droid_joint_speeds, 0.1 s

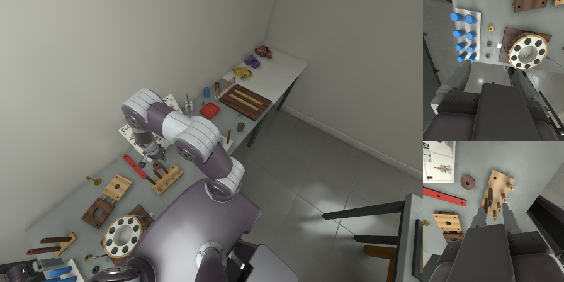R joints -13 32 38 89 -1 21 71, 427 -107 214, 0 -1 -100, -84 -54 1, 39. L joints 43 24 22 107 0 27 -43, 323 434 302, 0 0 -100, 0 -100 0, 94. Torso joints 881. Base. Head -48 58. Camera -11 -48 962, 36 -39 -85, -74 -67 0

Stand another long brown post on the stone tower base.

[-0.03, 0.02, 0.00, -0.02, 0.00, 0.00, 0.03, 0.59, 0.00, 0.00, 0.00, 0.00, 0.00, 0.00, 0.00, 0.00, 0.000, 0.000, 0.000, 0.00, 0.00, 0.00]
